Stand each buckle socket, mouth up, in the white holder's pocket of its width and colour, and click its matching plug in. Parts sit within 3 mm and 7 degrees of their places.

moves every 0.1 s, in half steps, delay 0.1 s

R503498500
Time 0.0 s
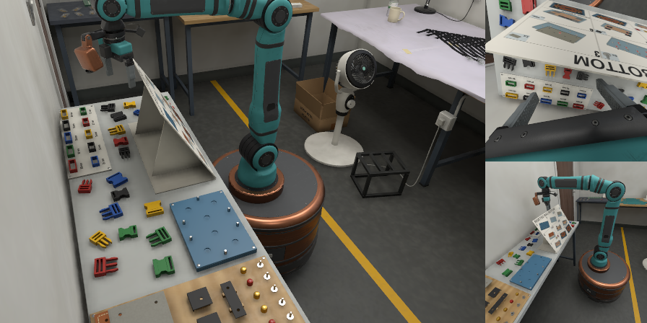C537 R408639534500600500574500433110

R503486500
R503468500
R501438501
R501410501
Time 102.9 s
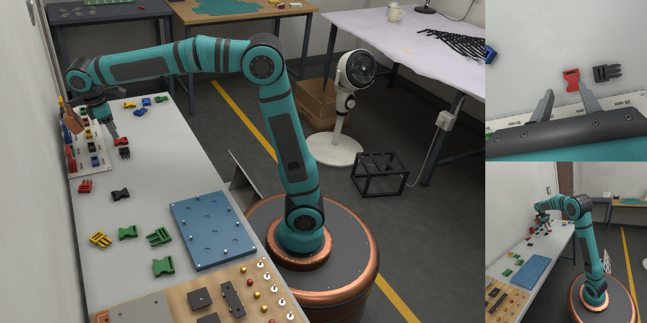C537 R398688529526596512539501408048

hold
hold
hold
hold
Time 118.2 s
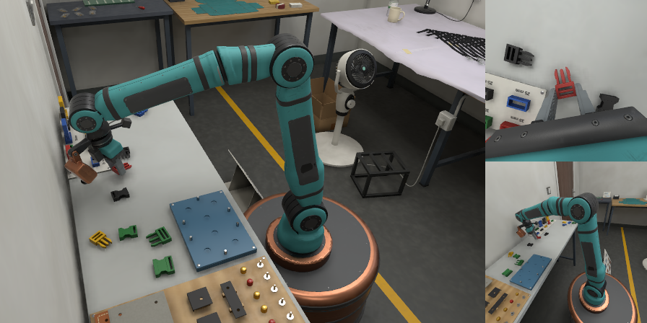C537 R410688484514598516578500437034

R414444636444526558500
R411448642446526562500
R408454644447528563500
R406456646450528566500
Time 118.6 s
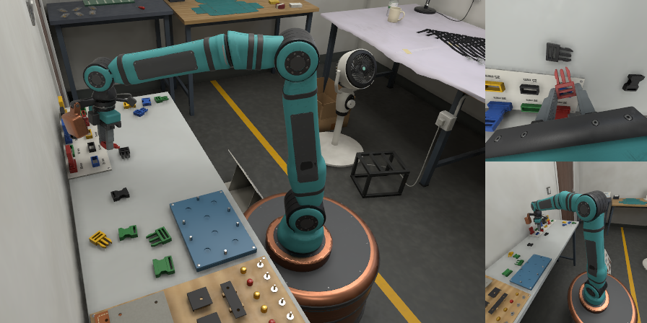C537 R397679504487598486569499427034

R406462649451528568500
R408464647454528571500
R408470647455528572500
R412474643458528572500
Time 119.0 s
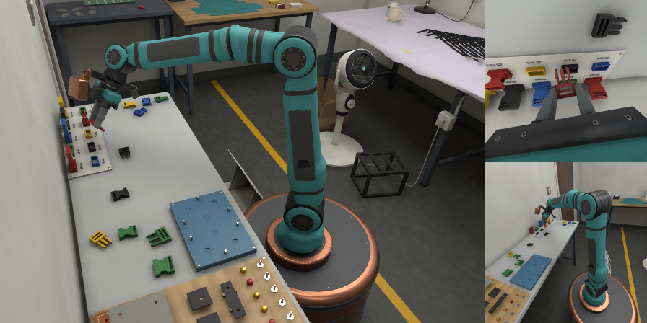C537 R382673526452580465558499419034

R418480632464528567500
R430488615471524557500
R448496590479520545500
R463502565485514533500
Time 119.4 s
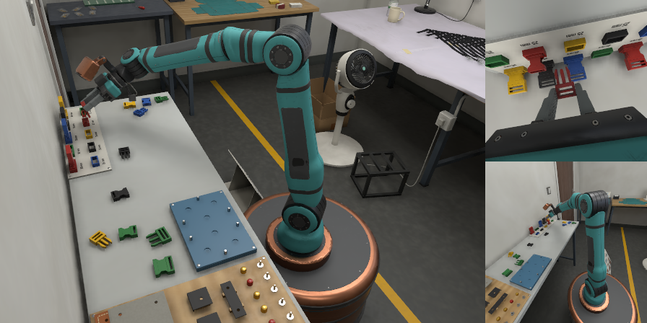C537 R369670544425553459548499412034

R479504539
R491502520497506511500
hold
hold
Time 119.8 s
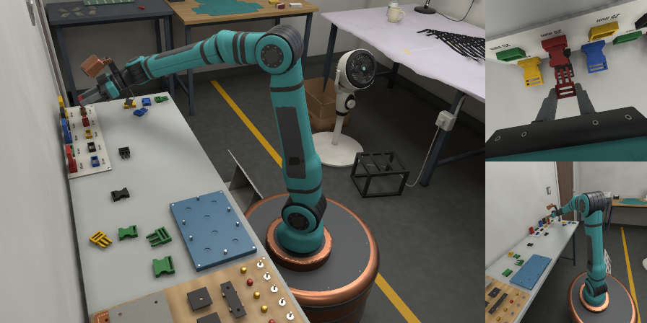C537 R363671555415535462541500409034

hold
hold
R501500499
R501504499
R501512499
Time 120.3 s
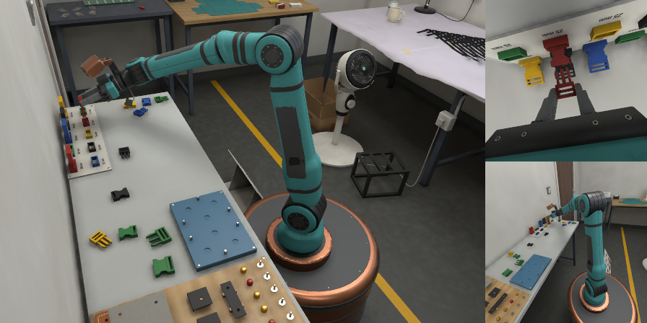C537 R363671555414534463540500408034

R501516499
R503514500
hold
hold
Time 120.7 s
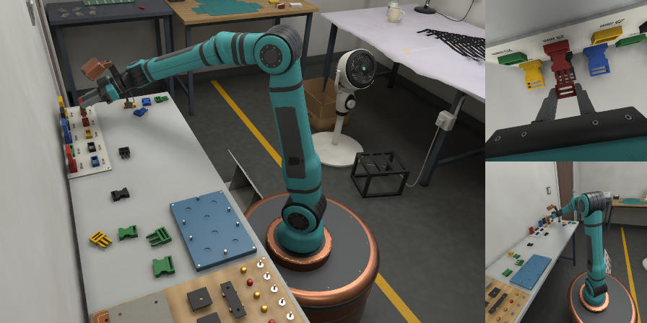C537 R363673555414534463540500408034

R503498500
hold
hold
R503512500
R503528500
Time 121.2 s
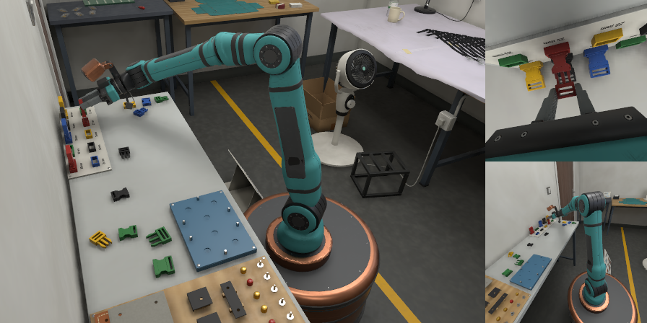C537 R363674555414534463540500408034

R503540500
R503538500
R503526500
R503512500
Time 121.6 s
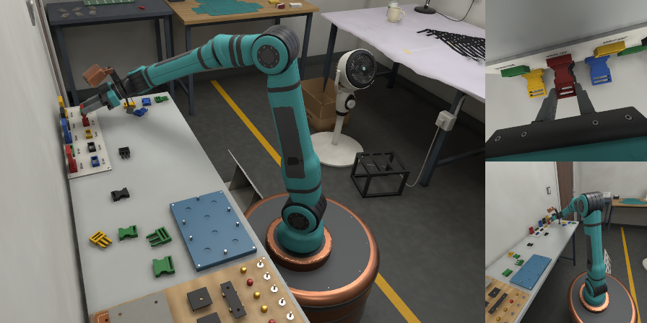C537 R363679555414534463540500408034

R500500500500500497500
R500488500
R500486500
hold
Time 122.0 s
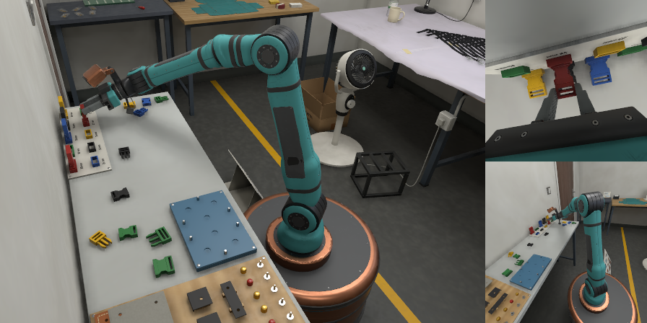C537 R363679555414534462540500408034

R503486500
hold
hold
hold
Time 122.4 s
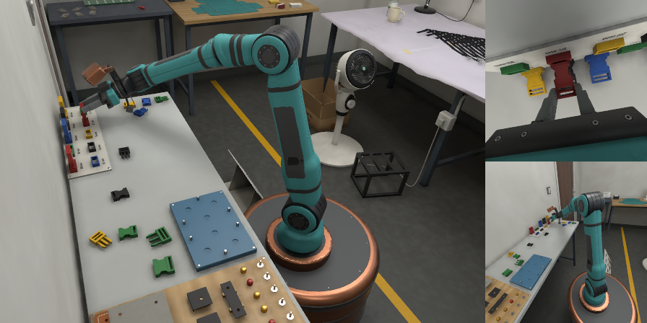C537 R363677555414535462540500408034

R503502500
R503508500
R503510500
R503506500500500500514
hold
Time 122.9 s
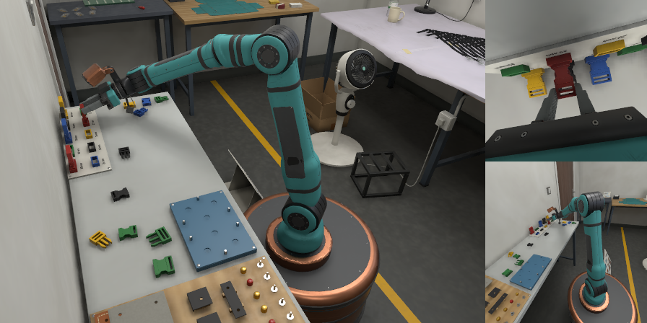C537 R363679555414534463540500408034

hold
hold
R504494502
R513480505501498499500
R525464512503492494500
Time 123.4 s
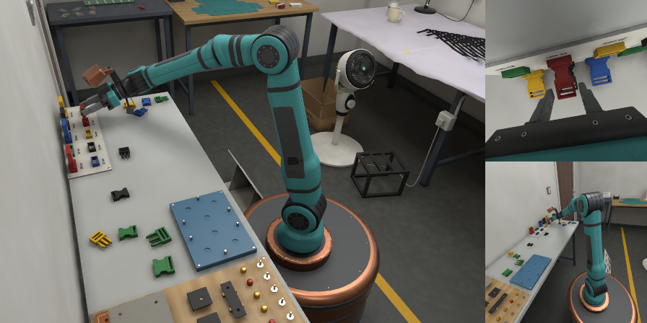C537 R363679555414535462540500408048

R542462524511478479500
R555472538521464464500
R569488553534448449500
R583502568546438438500
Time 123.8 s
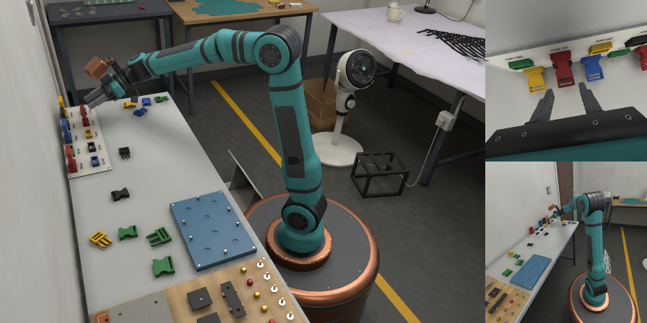C537 R367674557421543457548500412048

R593512575557430432500
R595516581569426433500
R595520581575424440500
R594520579582424447500
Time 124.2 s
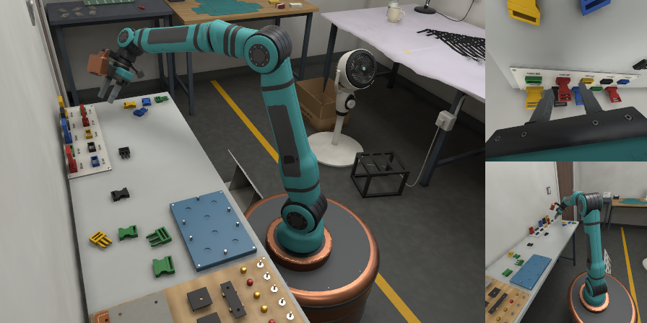C537 R382676570463581454579502439048

R592524578586424457500
R591524576590424465500
R590526575591424474500
R585528573592424484500
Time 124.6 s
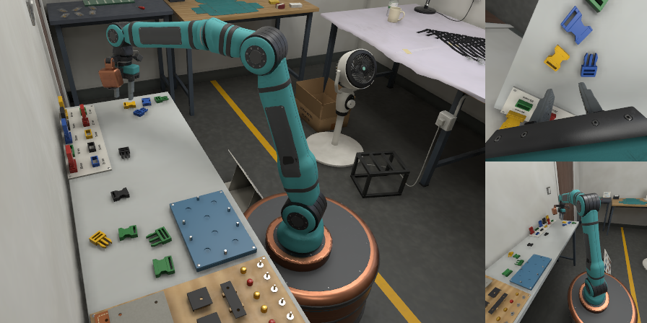C537 R396681582495599489597502477048

R577528567585430494500
R568526557575438501500
R554526543559450505500
R540524531544462506500
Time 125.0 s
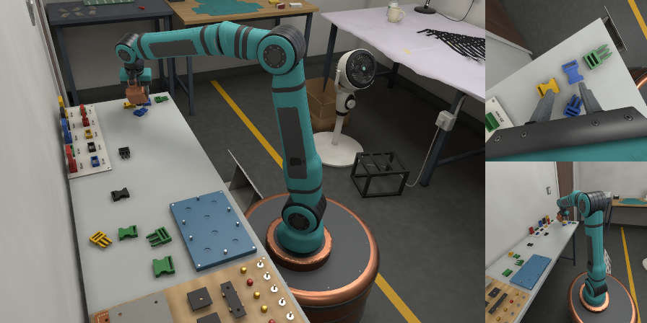C537 R407685593495595532599501514048

R525518518527476505500
R514510509514486503500
hold
hold
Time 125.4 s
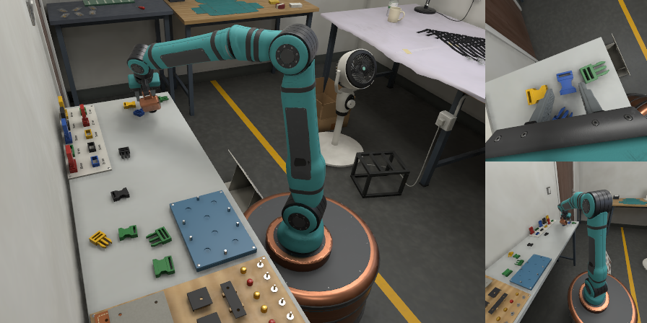C537 R411688596487589545596500527048

hold
hold
R503516500
R504532499
R503536500
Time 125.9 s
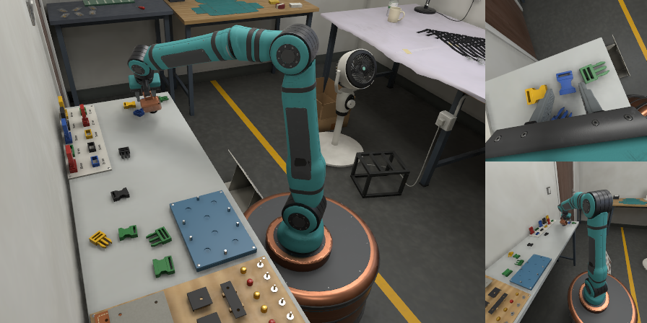C537 R411689596487588545596500528048

R503524500
hold
R503502500500500500460
R503500500500500500460
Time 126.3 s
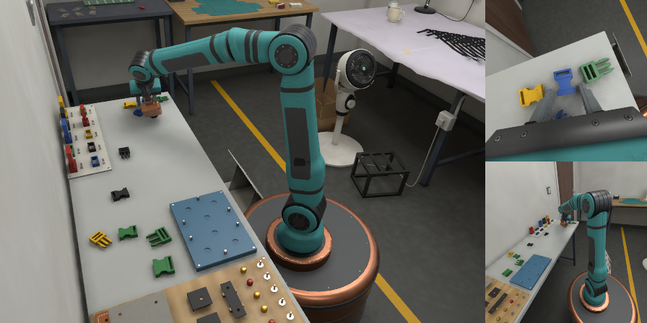C537 R411694596487588545596500528048

R503498500500500500460
R503498500500500500490
R501496499500500500490
R502478496497502500490
R499456484494506500500
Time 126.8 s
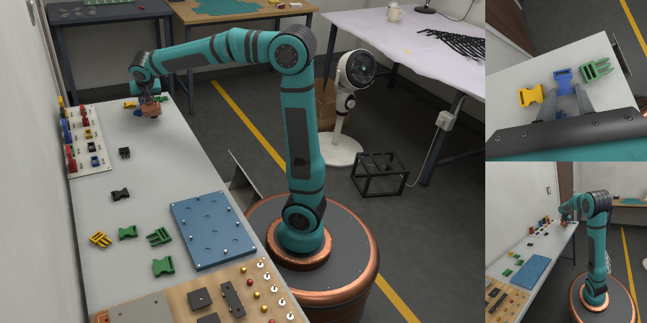C537 R411694596487588545596500528033

R490442452480518499500
R481438413465530498500
R473444377449544498500
R466450353439552502500
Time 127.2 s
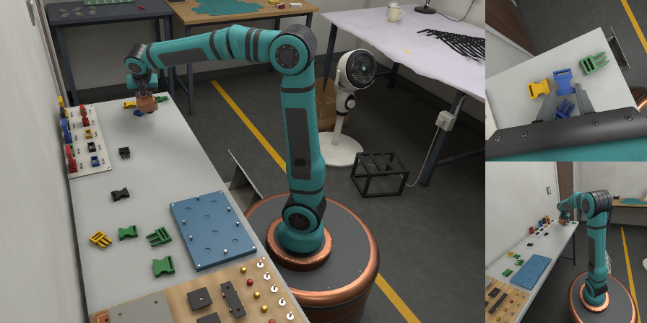C537 R410687590490592539598502521033

R465456340433556508500
R464462336432558512500
R464468333432560518500
R461472333431560523500
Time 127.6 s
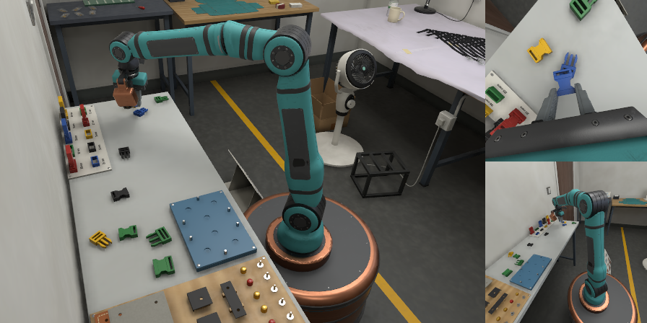C537 R405680567495599509599506490033

R463474332434562529500
R463476332437562535500
R463478332439564541500
R463482335443566545500
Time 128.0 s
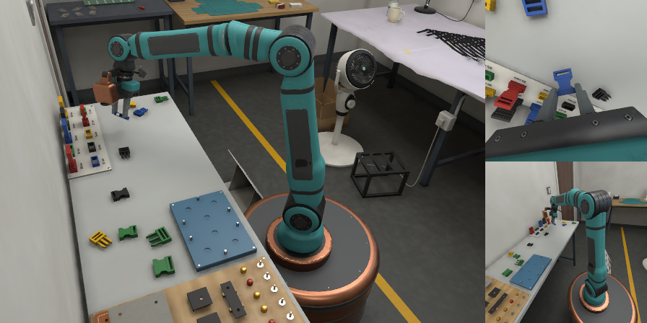C537 R398677541480596478589509456033

R461488336448566549500
R464494342452564551500
R469502356460560548500
R475508378468552544500
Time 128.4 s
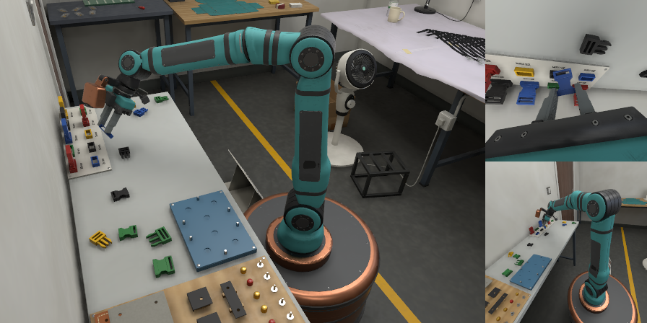C537 R392675515448578465566511426033

R483518409478540535500
R491522437485528525500
R495520466
R501512483496508507500
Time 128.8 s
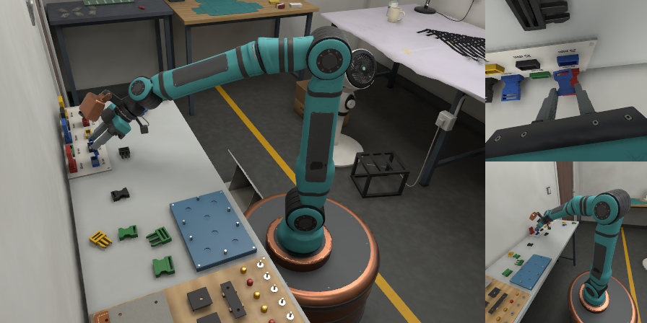C537 R388677498426561470544510411033

hold
hold
hold
hold
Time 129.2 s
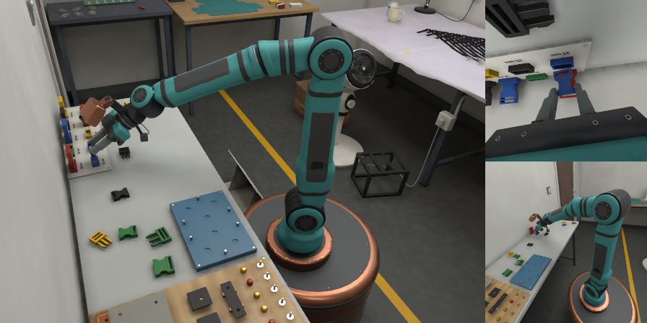C537 R388679496423558472540509409033

R503504500
R503510500
R502512496
R500508492
R502506493497500503500
